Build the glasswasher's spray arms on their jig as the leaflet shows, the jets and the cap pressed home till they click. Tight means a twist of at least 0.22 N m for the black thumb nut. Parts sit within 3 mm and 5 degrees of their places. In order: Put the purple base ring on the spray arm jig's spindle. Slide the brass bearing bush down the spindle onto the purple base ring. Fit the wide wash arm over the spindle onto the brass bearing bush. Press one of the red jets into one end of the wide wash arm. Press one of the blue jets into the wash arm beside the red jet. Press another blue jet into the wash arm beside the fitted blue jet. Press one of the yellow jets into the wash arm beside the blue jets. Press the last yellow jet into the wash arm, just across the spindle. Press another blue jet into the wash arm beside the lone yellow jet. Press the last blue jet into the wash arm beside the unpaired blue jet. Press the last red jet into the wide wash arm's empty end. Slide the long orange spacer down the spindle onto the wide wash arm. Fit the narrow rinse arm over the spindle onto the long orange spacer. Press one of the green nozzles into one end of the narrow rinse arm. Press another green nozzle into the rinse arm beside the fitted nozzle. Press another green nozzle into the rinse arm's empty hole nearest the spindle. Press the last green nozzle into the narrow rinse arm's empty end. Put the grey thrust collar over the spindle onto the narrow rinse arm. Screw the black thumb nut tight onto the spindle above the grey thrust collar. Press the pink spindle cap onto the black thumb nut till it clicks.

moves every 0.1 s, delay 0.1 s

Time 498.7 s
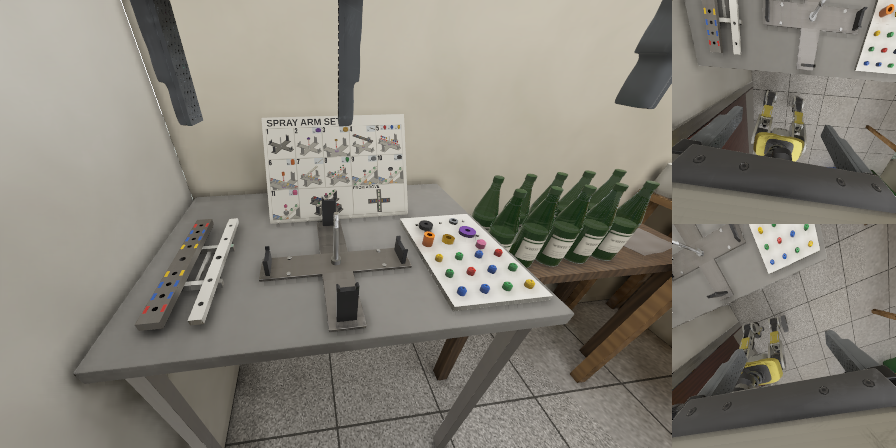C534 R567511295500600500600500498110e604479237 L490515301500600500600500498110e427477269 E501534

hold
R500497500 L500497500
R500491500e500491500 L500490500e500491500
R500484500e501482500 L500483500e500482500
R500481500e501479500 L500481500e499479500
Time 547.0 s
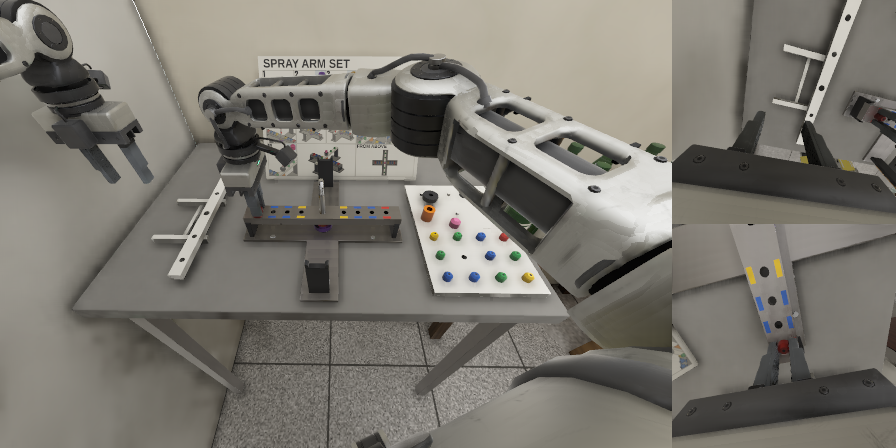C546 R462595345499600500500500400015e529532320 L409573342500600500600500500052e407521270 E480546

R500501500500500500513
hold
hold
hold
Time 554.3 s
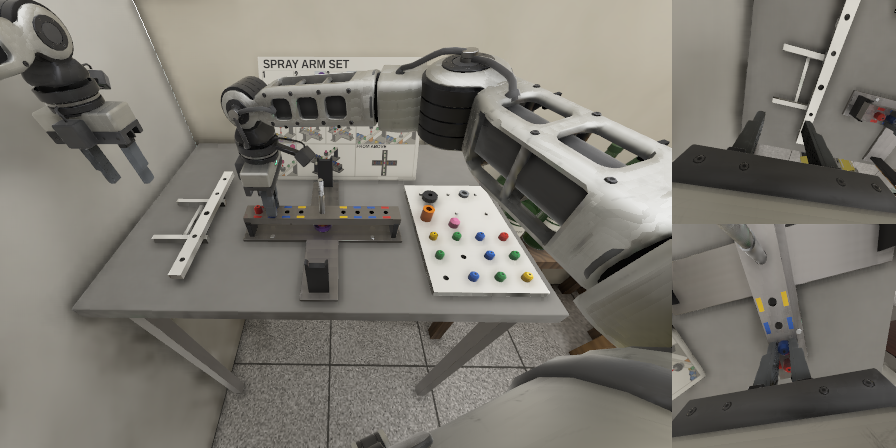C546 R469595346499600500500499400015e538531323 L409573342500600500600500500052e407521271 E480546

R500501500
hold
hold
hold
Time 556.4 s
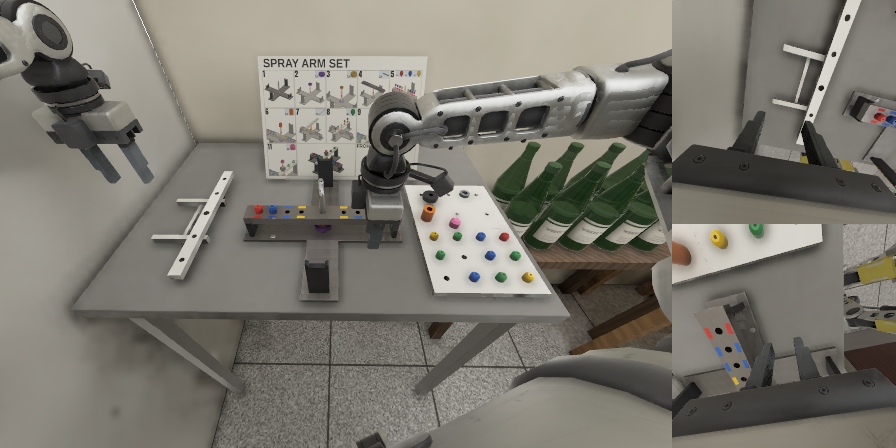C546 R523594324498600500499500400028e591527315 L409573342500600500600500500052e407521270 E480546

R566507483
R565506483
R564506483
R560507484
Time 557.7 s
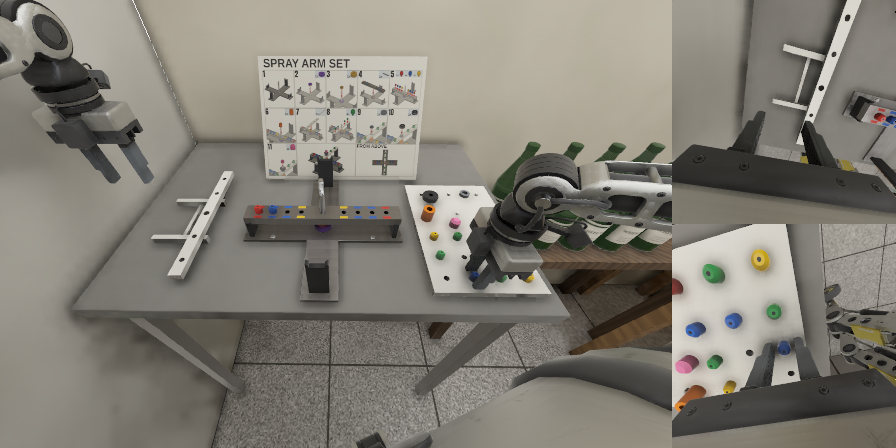C546 R568607312500600500500500400028e626535272 L409573342500600500600500500052e407521270 E480546

hold
hold
hold
R500494500
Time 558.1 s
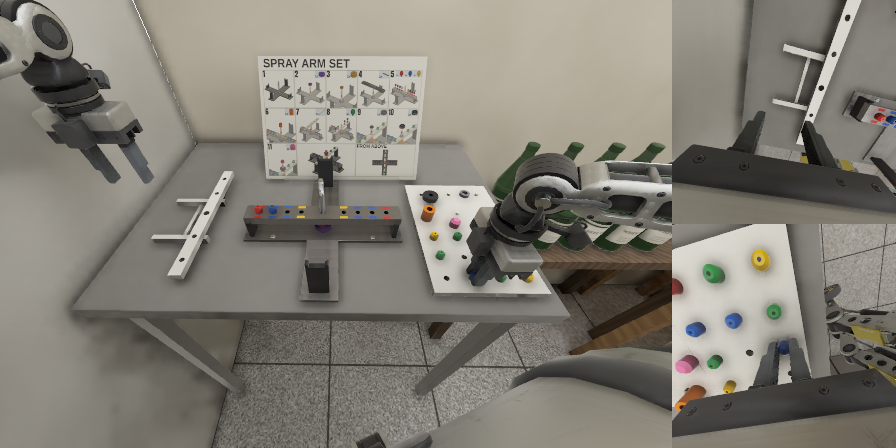C546 R568607312500600500500500400015e626535272 L409573342500600500600500500052e407521270 E480546

R500485500
R490477502
R474474506
R456478510
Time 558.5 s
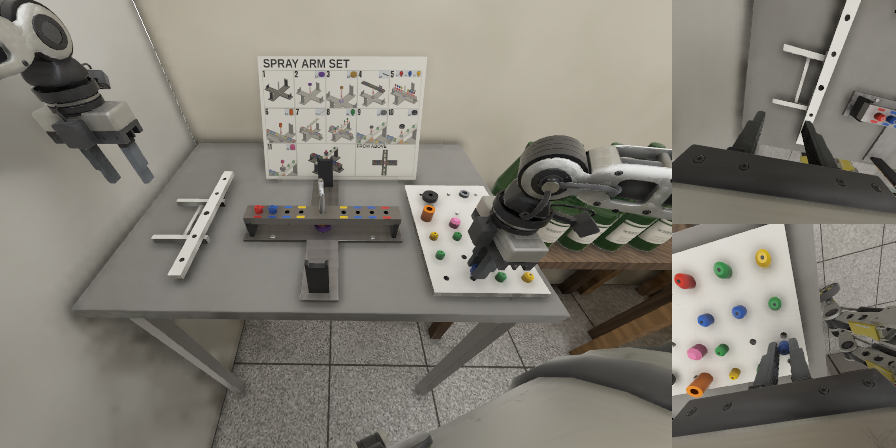C546 R563598313499600500500500400015e624534276 L409573342500600500600500500052e407521271 E480546

R443487513e467486563 Le500499500
R436493514
R435494515
R435496514
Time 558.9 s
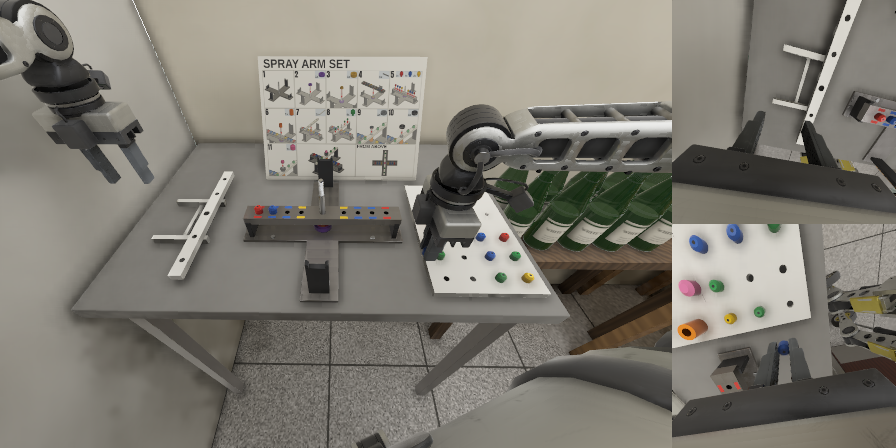C546 R537594319500600500500500400015e607529303 L409574342500600500600500500052e407521270 E480546

R435496514
R434495514e437492537
R434495514e437491529
R435495517
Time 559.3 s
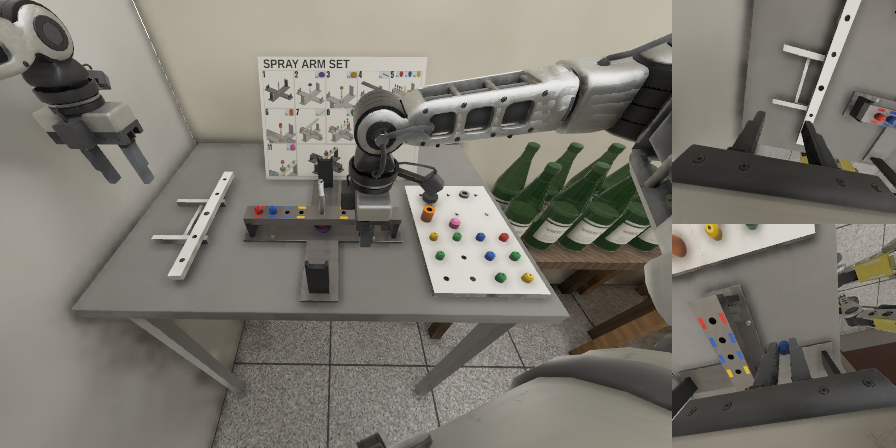C546 R512592324500600500500500400015e587526317 L409574342500600500600500500052e407521270 E480546

R437495521
R443495528
R451496538
R463496539
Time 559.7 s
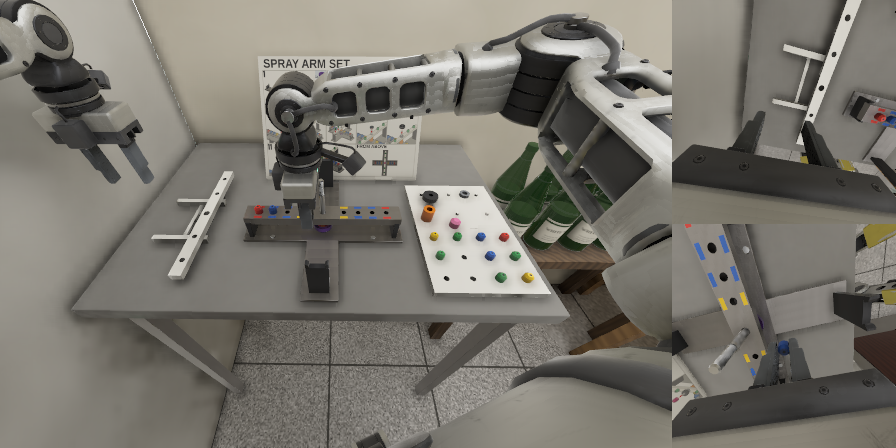C546 R487590334500600499499499400015e560525324 L409573342500600500600500500052e407521270 E480546

R476498531
R488499519
R496499509
hold
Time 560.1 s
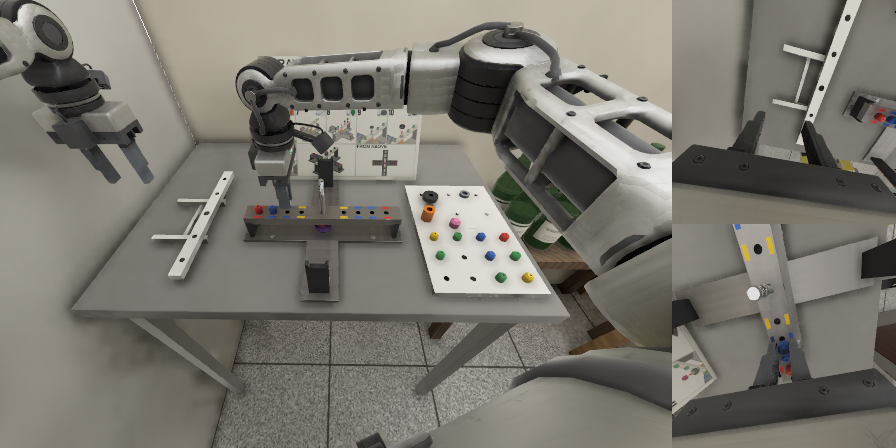C546 R477589345500600500500500400015e546526324 L409573342500600500600500500052e407521270 E480546

hold
hold
hold
R500506501
R500511501
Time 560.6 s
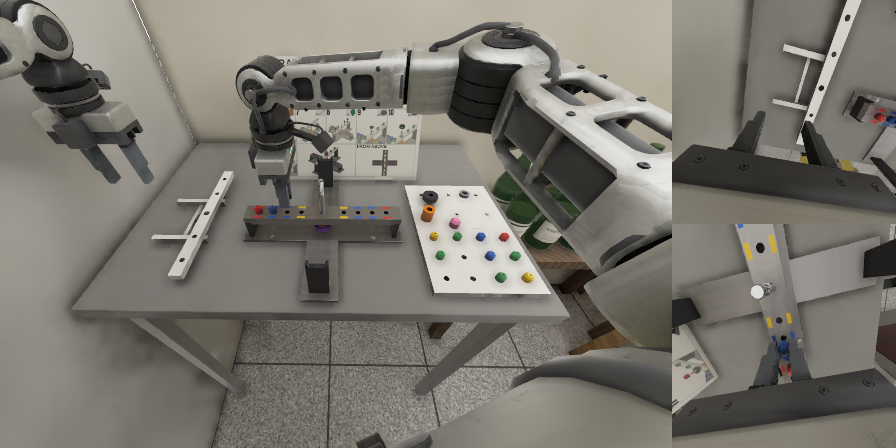C546 R477589345499600500500500400015e546526324 L409573342500600500600500500052e407521270 E480546

R500512500
R500510500
R500509500
R500509500
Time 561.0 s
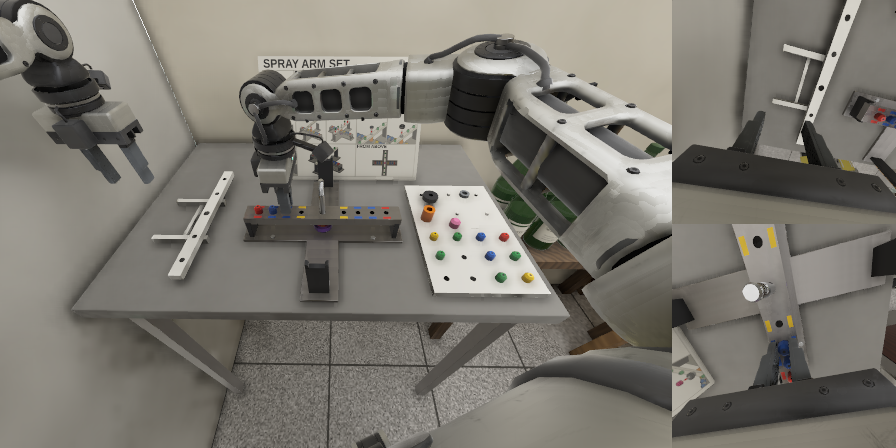C546 R477594345500600500500500400015e546529324 L409573342500600500600500500052e407521270 E480546

hold
R500502500
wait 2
R500508500
R500514500
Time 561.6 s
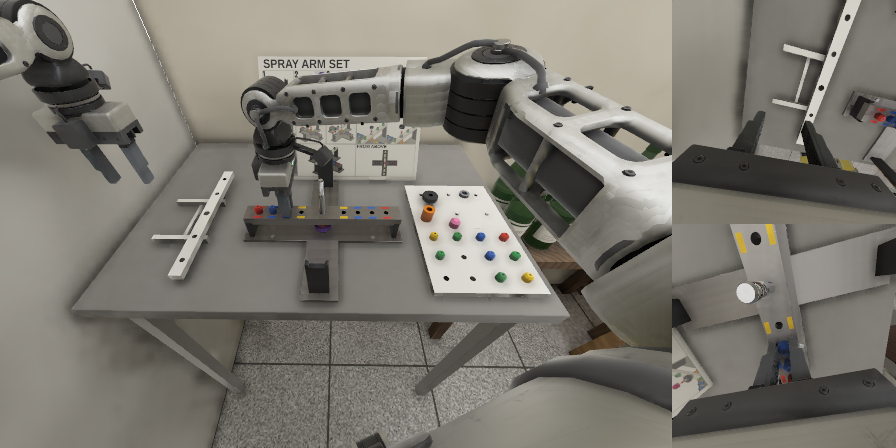C546 R477595345499600500500500400015e545530324 L409573342500600500600500500052e407521270 E480546

R501515500
R501514500
R501508500
R501503500
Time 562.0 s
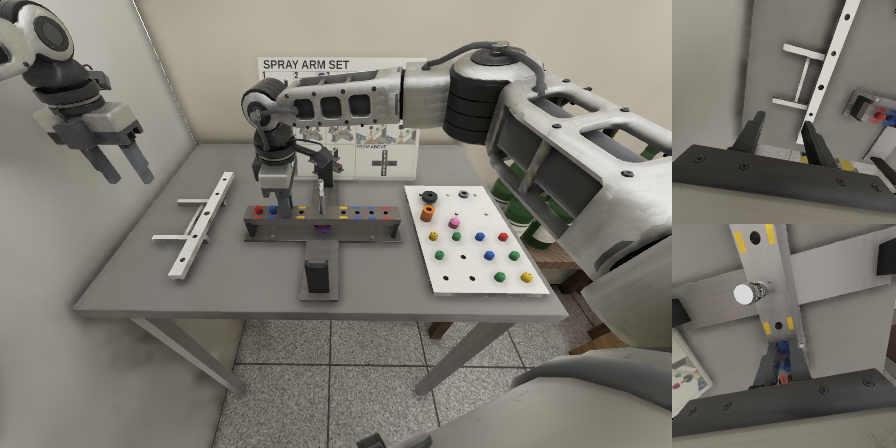C546 R477596346499600500500500400015e545530324 L409573342500600500600500500052e407521271 E480546

R500502500
hold
R500501500
hold
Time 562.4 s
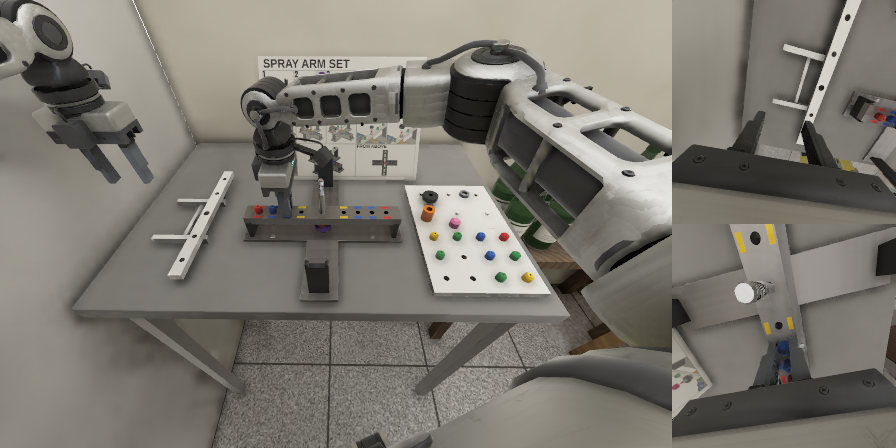C546 R477596345500600500500500400015e545530324 L409573342500600500600500500052e407521270 E480546

R500501500500500500513
hold
hold
hold
R501498500
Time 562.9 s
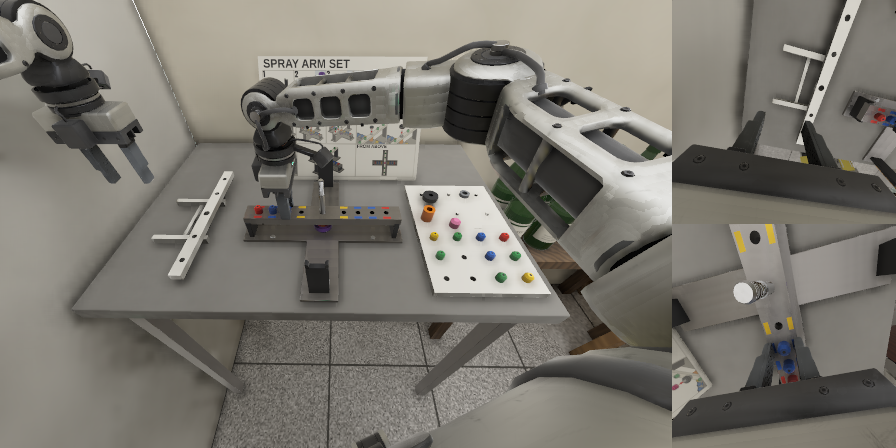C546 R477596345500600500500500400028e545530324 L409573342500600500600500500052e407521270 E480546

R502489499
R505480495
R519484479
R535493464e542488500
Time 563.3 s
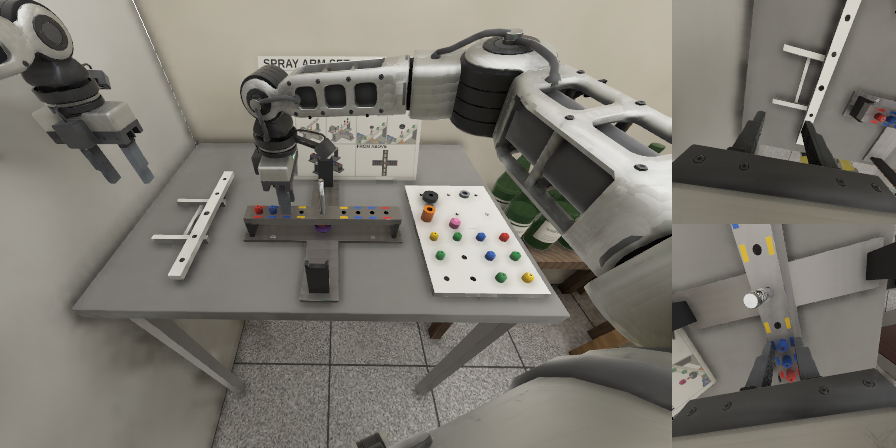C546 R479590343499600500500500400028e547528324 L409573342500600500600500500052e407521270 E480546

R549500463
R557503471
R562504487
R566504501
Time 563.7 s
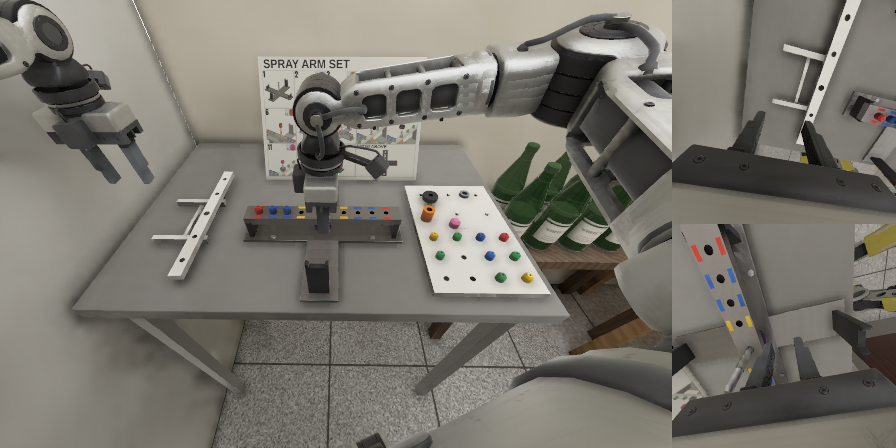C546 R501591330499600501500501400028e569525323 L409574342500600500600500500052e407521270 E480546

R568505508
R567505509
R566504510e550503467
R566504510
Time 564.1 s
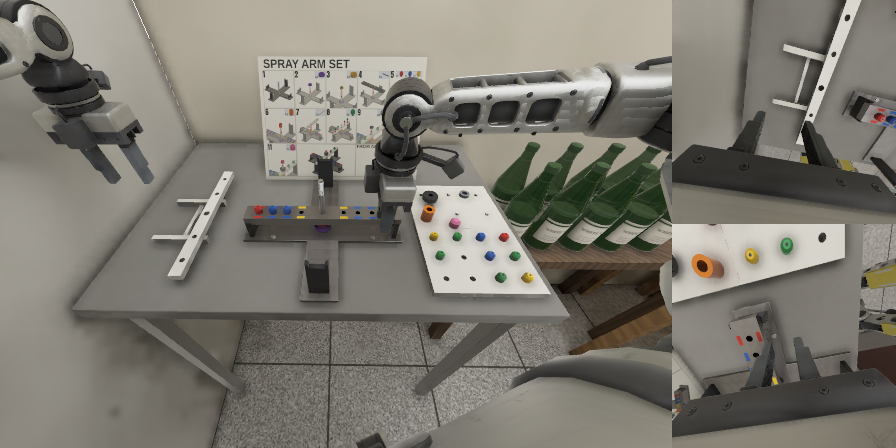C546 R529592333499600500500500400028e595527312 L409574342500600500600500500052e407521270 E480546

R563507509
R557513508
R535522505
R512530502
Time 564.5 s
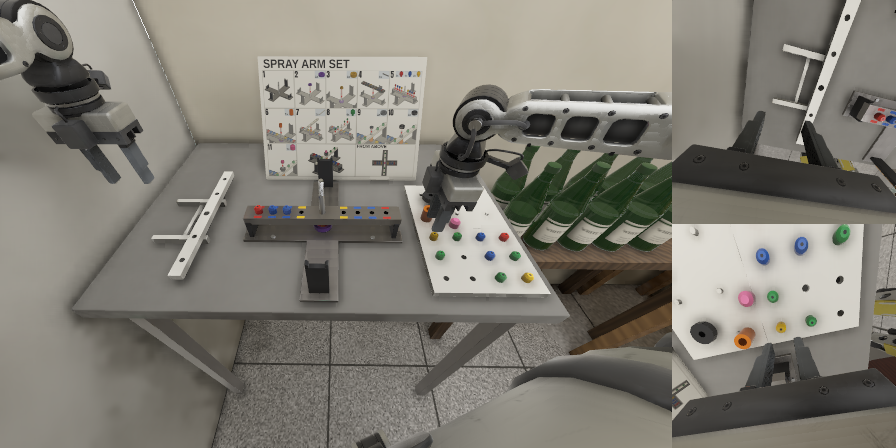C546 R555598337499600500500500400028e613531296 L409573342500600500600500500052e407521270 E480546

R500528501
R499520500
R499510500500500500500
R500503500
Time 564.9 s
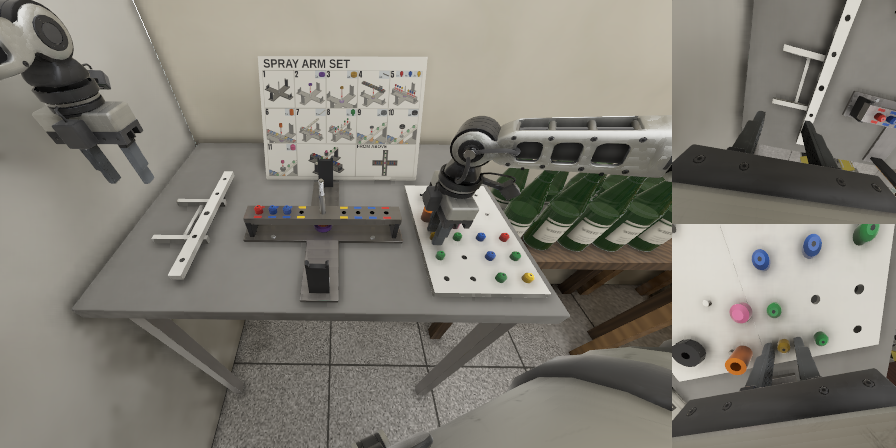C546 R556607337499600500500500400028e613533297 L409573342500600500600500500052e407521270 E480546

hold
hold
R500500500500500500472
hold
hold
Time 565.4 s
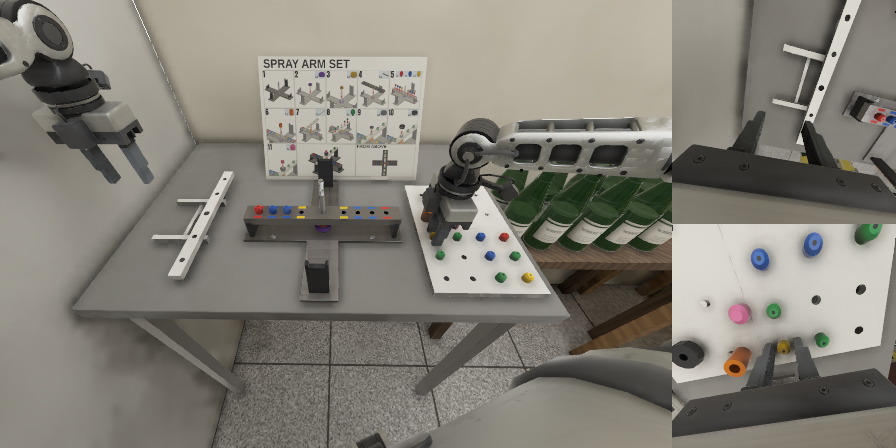C546 R556607337499600500500500400016e613533297 L409573342500600500600500500052e407521270 E480546

hold
R500495500
R500488500
R496477500
R489465499
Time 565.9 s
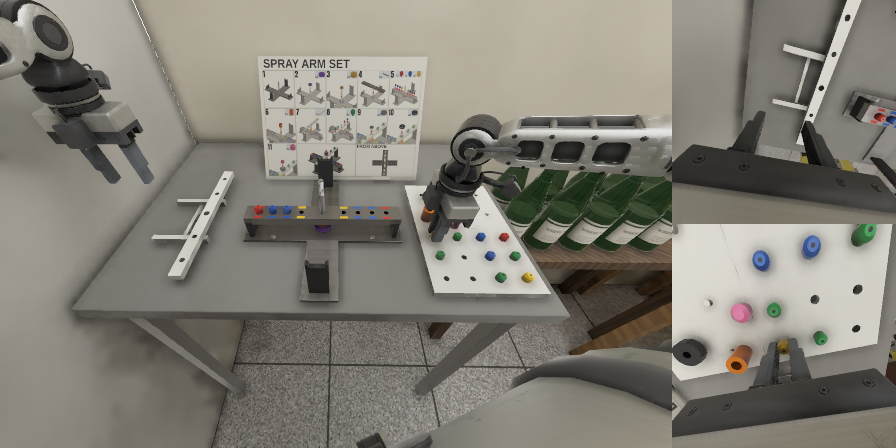C546 R556605337500600500500500400015e613533296 L409574342500600500600500500052e407521270 E480546

R475466496e489488512
R457477493
R445487492
R441492492
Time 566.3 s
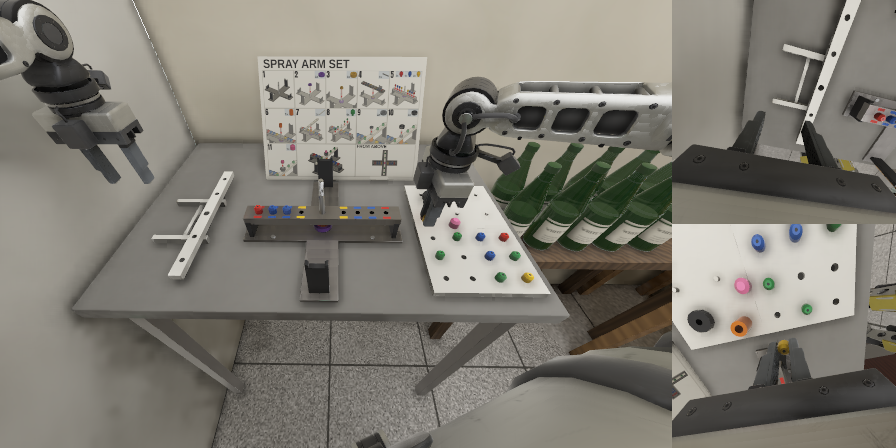C546 R542591335500600500500500400015e604528305 L409573342500600500600500500052e407521270 E480546

R440492491
R441492491e454489528
R441492492
R441492492
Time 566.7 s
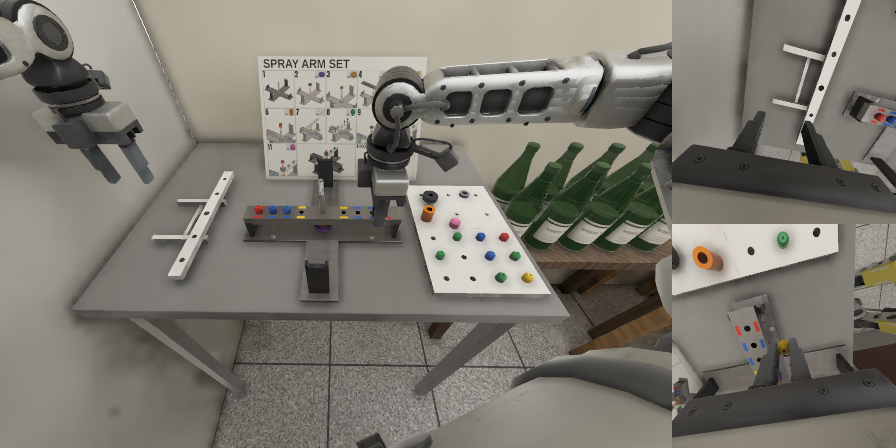C546 R519588332500600500500500400015e589525315 L409573342500600500600500500052e407521270 E480546

R443492499
R447492514
R455494528
R466499538
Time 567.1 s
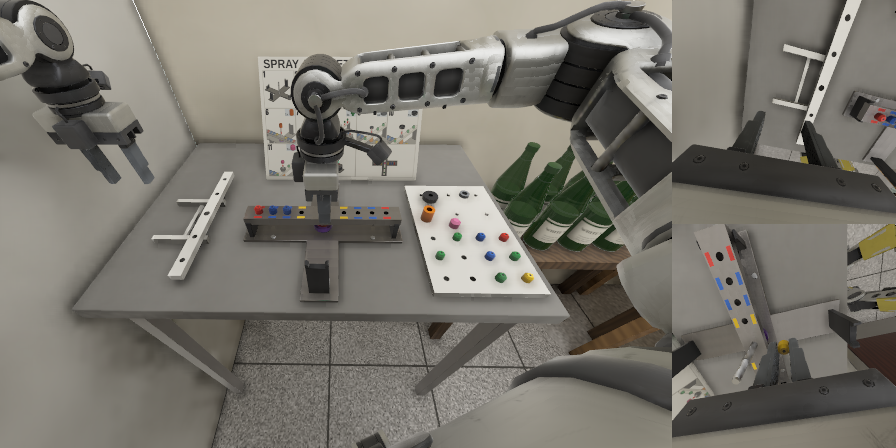C546 R495585332500600499500499400015e566523323 L409574342500600500600500500052e407521270 E480546

R480506535
R491514521
R498514508
R501508502
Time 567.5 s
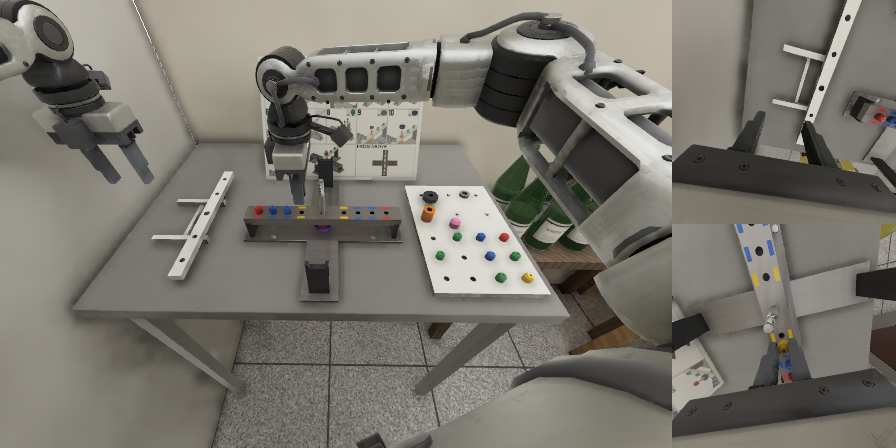C546 R485587345500600499500499400015e553525324 L409574342500600500600500500052e407521270 E480546

hold
hold
hold
R500505500
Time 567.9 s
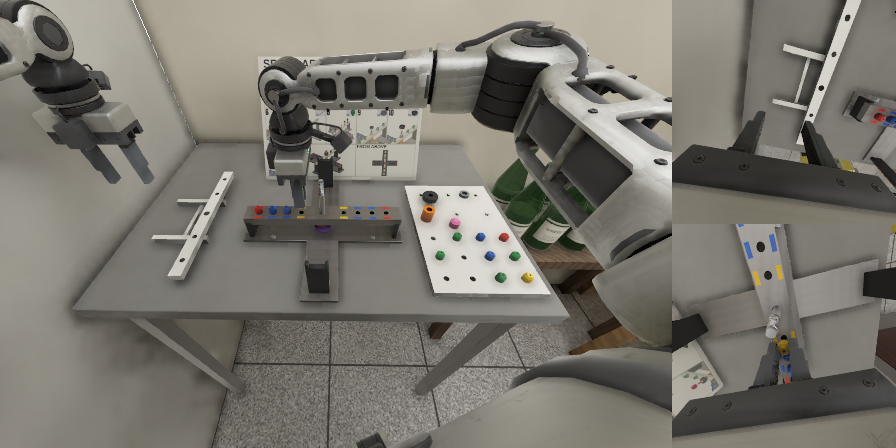C546 R485589345499600500500500400015e553526324 L409574342500600500600500500052e407521270 E480546

R500510500
R500512500
R500511500
R500509500
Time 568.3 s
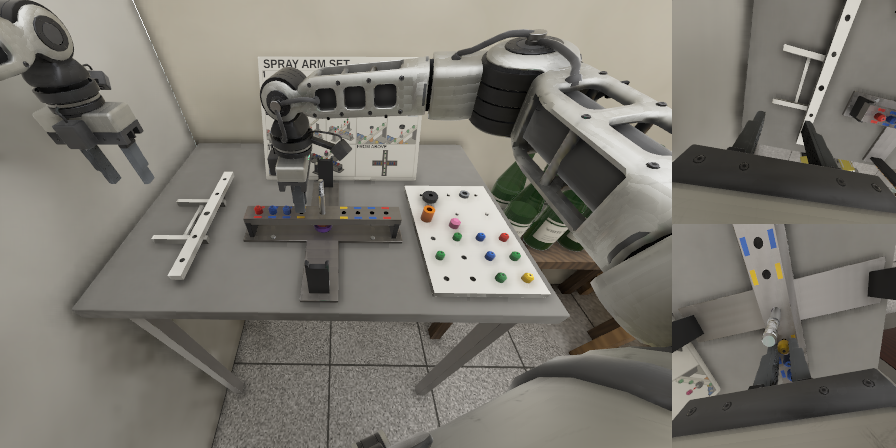C546 R485593345500600500500500400015e553528324 L409574342500600500600500500052e407521270 E480546

R500508500
R500505500
Re498497500
hold
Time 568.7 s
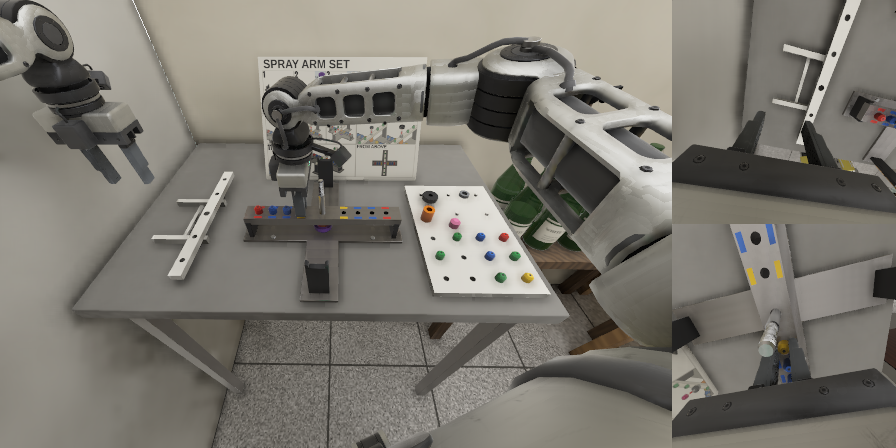C546 R484595345499600500500500400015e553529324 L409574342500600500600500500052e407521270 E480546

hold
R500508500
R500513500
R500514500
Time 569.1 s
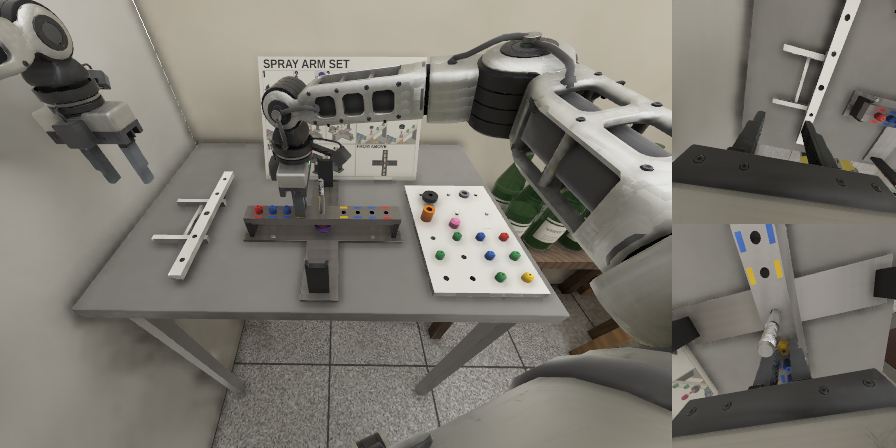C546 R484596346499600500500500400015e553529325 L409573342500600500600500500052e407521271 E480546

R501513500
R501508500
R501503500
R501501500
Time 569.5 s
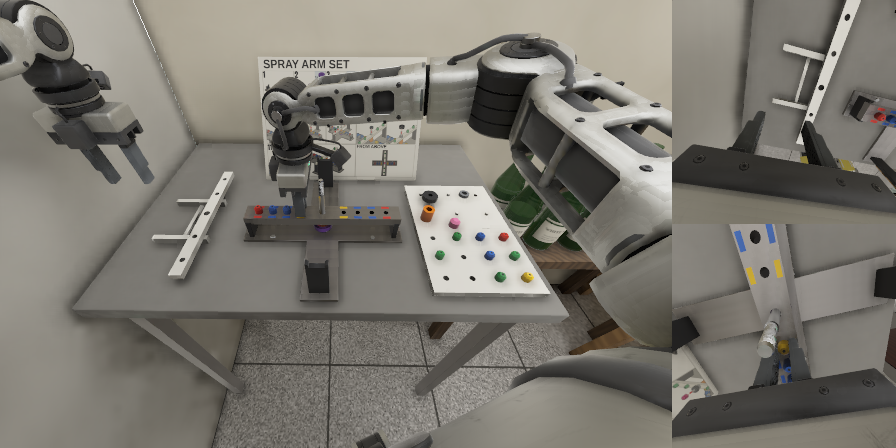C546 R484596346499600500500500400015e553529325 L409573342500600500600500500052e407521271 E480546

hold
hold
hold
R500501500499500500513
hold
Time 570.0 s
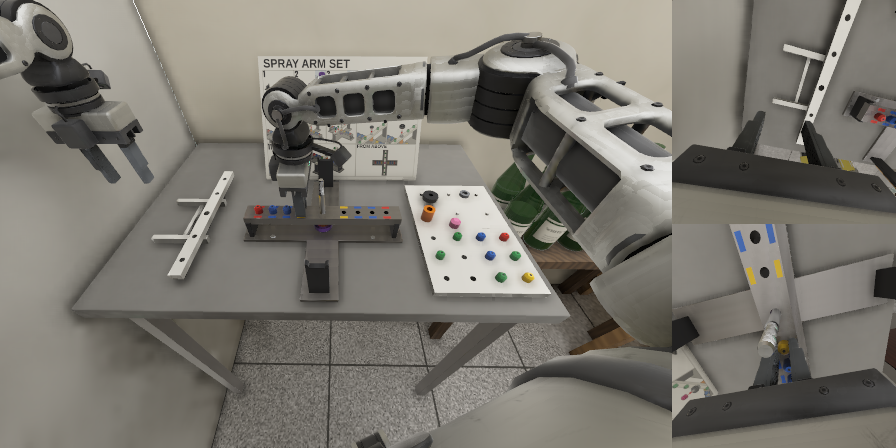C546 R484595345499600500500500400015e553528324 L409573342500600500600500500052e407521270 E480546

hold
hold
R500498500
R500490499
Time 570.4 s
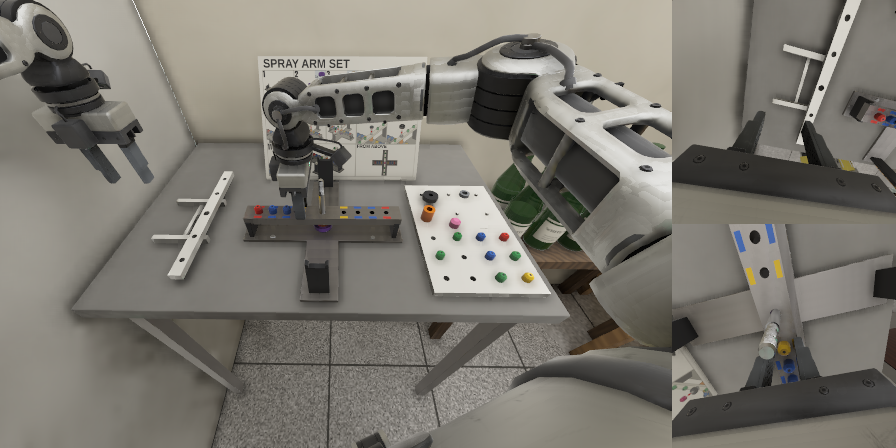C546 R485596345499600499500499400028e553529324 L409573342500600500600500500052e407521270 E480546

R502482495
R509484478
R518492461
R531499458
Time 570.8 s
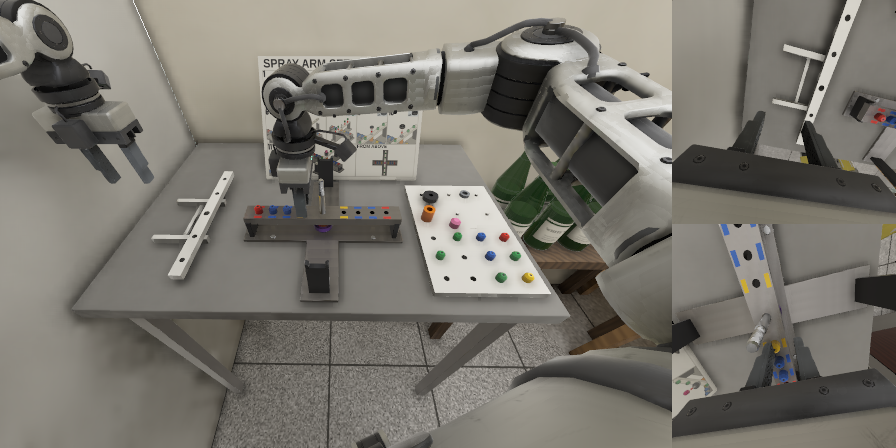C546 R488590336499600499500499400028e559525324 L409573342500600500600500500052e407521270 E480546

R544504464
R555505476
R560505485e558500482
R562506490
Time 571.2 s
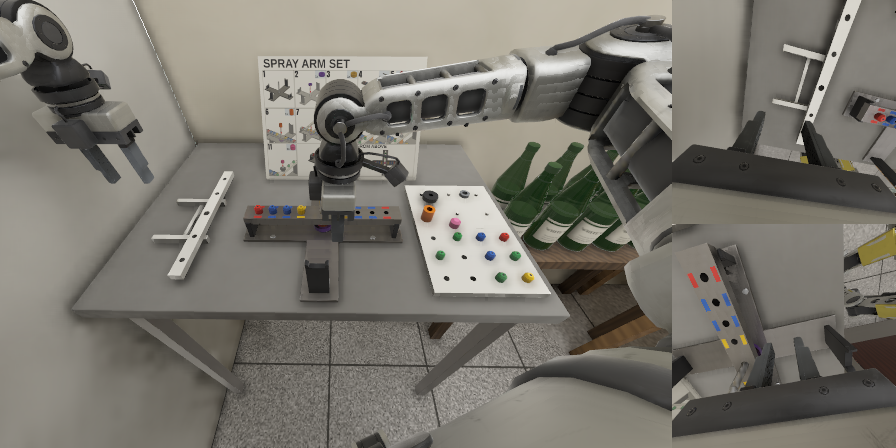C546 R507591326499600500500500400028e575525321 L409573342500600500600500500052e407521270 E480546

R562506490500500499500
R562506490
R561505490
R561505490
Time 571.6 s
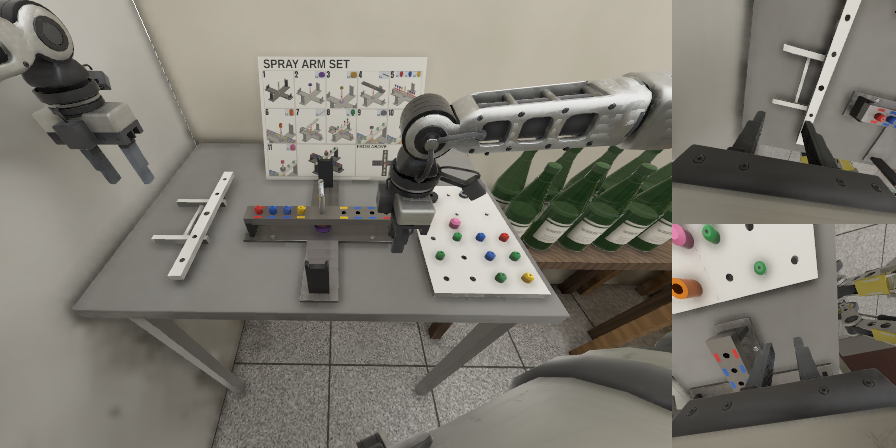C546 R537594321499600500500500400028e606529303 L409574342500600500600500500052e407521270 E480546

R561505490
R562506490
R562505490
R561505490
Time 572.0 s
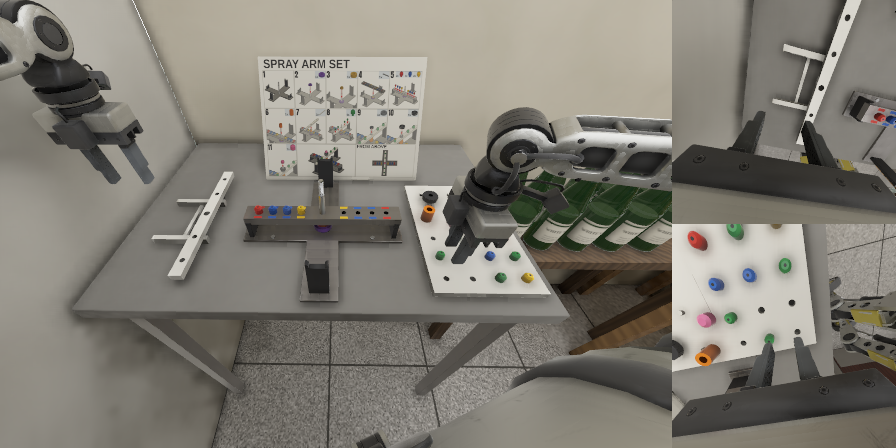C546 R560596318499600500500500400028e620533285 L409574342500600500600500500052e407521270 E480546

R560505490e517515438
R559505490e510515443
R554507491e505511451
R538513494
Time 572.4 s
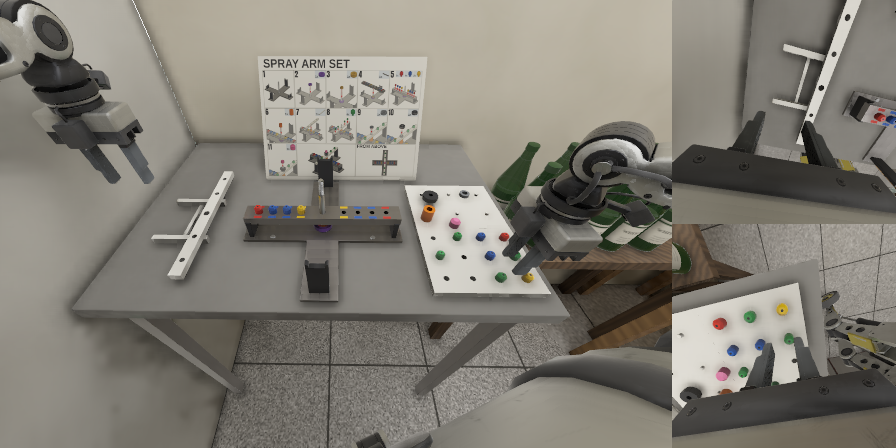C546 R588598313499600500500500400028e629540253 L409573342500600500600500500052e407521270 E480546

R519520497
R507520500
R502516500
R500509500
